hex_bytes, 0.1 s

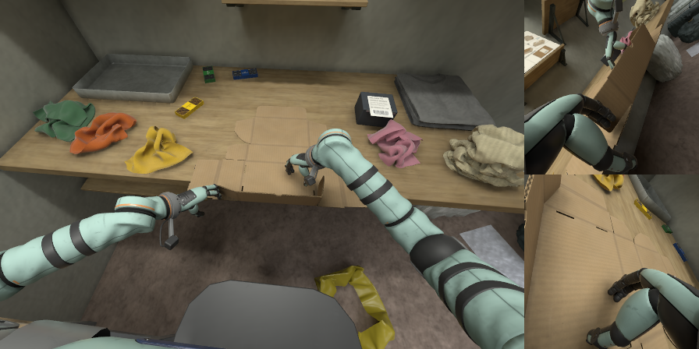R 107 554 369, 9 99 -11, -63 14 77, 54, tips 13 7 104, 18 73 105, 3 72 105. L -155 541 269, 19 96 20, -66 28 -70, 52, tips 13 -7 105, 18 -72 105, 4 -71 105. Base. Head 6 49. Camera 1374, -1 82 57, 100 1 0

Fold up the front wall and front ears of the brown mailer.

8008008008008008004AE8008008008008008008008008007FA76A7EB7577E076259F800800800800800800800800800800800800800800
